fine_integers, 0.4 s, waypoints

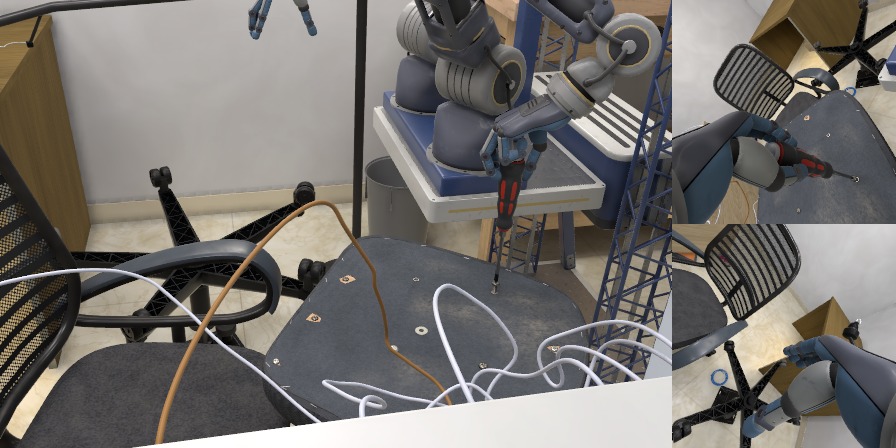R 521 7 951, 0 0 -100, 100 0 0, 81, tips 13 -10 103, 18 89 104, 3 90 105, -11 90 102. L 262 426 863, 4 -1 -100, -96 28 -4, 21, tips 13 -20 104, 20 -52 104, 5 -55 105, -8 -37 47. Camera 650 1224 1289, -16 -84 -51, -98 18 1
52057,696,95115,-22211,-22200,25,8060,1251,-1033,10330,1776,8897,10428,329,8961,10529,-1056,8988,10218,26168,42603,86269,-18717,24851,-476,2052,1275,-2045,10423,2000,-5206,10443,516,-5509,10489,-829,-3653,4702

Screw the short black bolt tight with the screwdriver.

52065,761,95152,-22206,-22226,6,8060,1251,-1032,10330,1776,8897,10428,329,8961,10529,-1056,8988,10219,25783,42558,86128,-5197,30908,-723,534,1264,-4078,9811,1925,-4833,10325,462,-3875,9757,-827,-3646,4729
